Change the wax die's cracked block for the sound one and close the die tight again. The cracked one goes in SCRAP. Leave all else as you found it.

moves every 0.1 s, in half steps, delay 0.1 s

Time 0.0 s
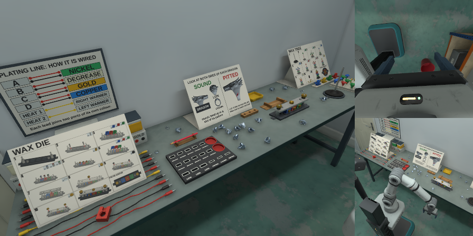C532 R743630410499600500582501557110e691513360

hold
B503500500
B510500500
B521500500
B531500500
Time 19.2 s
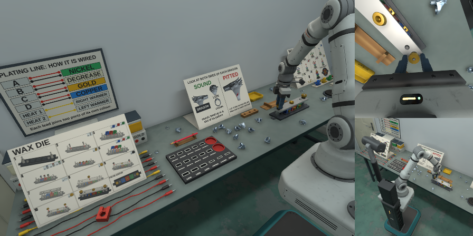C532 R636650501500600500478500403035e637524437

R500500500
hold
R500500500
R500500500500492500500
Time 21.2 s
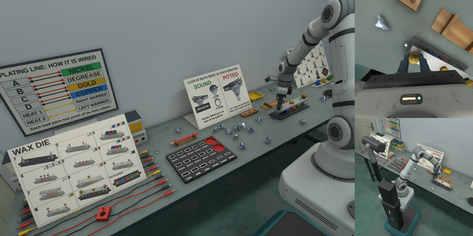C532 R636650501499600500528501596027e638524437

R500500500501380497500
R500500500502378499500
R500500500502378499500
R500500500502380499500
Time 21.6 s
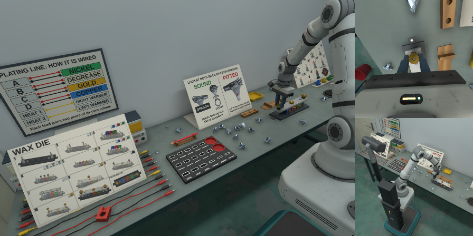C532 R636650501500600500446500584027e637524437

R500500500502380499500
R500500500502388499500
R500500500502426499500
hold
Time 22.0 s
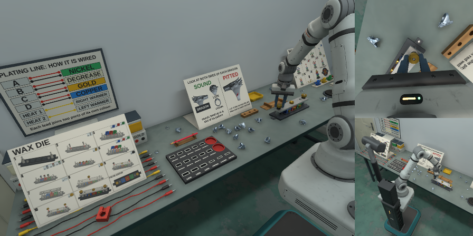C532 R636650501500600500404500527027e637524437

hold
hold
R500500500500500500510
R500500500500500500508
hold
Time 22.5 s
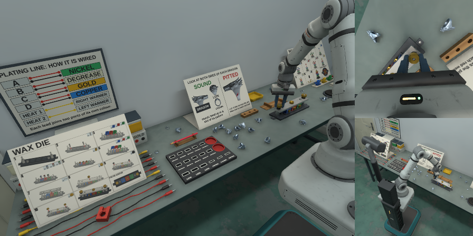C532 R636650501500600500403500524032e637524437

hold
R500498500502526499500
R500500500500570500500
R500500500501606502500
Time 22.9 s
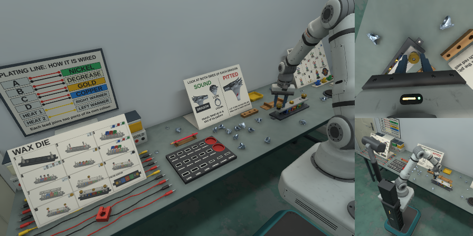C532 R636650501500600500410500545035e637523437

R500500500501620502500
R500498500500620500500
R500500500500620500500
R500500500500620500500
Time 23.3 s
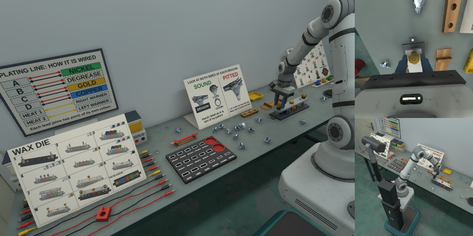C532 R636650501500600500474500597035e637524437

R500500500501622502500
R500498500501622502500
R502500499499620503500
R500500500498620501500
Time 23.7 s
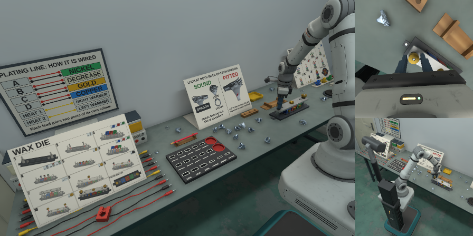C532 R636650501500600500556500583035e637523436

R500500500500620500500
R500500500500620500500
R500500500501622502500
R500500500501622502500
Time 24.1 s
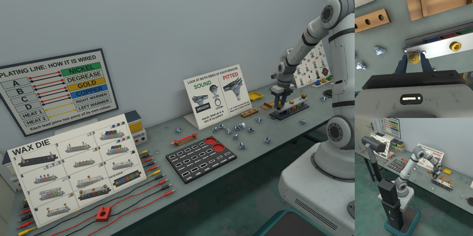C532 R636650501500600500599500512035e637524437

R499500498501620502500
R499498498500620500500
R500498500500622500500
R501500502501622502500
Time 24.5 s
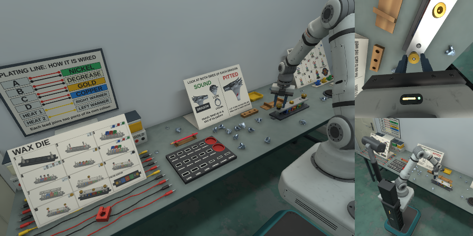C532 R636650501501600500574500432035e637523436

R500500500501620502500
R502500499501620502500
R500500500501620502500
R500500500501596502500
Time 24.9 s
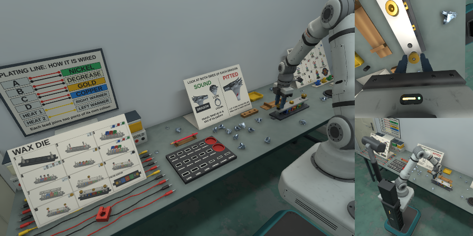C532 R636650501500600501497501400035e637523437

R500500500500550500500
R500500500500514500483
hold
hold
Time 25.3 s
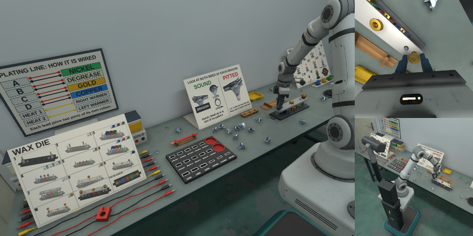C532 R636650501500600501475501403031e637524437

hold
hold
hold
R500498500500474500500
R500498500500428500500
